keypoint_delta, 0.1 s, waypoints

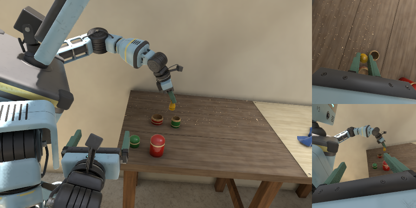R -99 361 431, 0 7 100, 100 -6 0, 110. L 136 523 940, 47 88 3, 7 0 -100, 22. Base. Camera 647, 5 51 86, 100 -10 0

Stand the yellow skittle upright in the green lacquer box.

R500500500 L517503464498500523500500480 B500501500
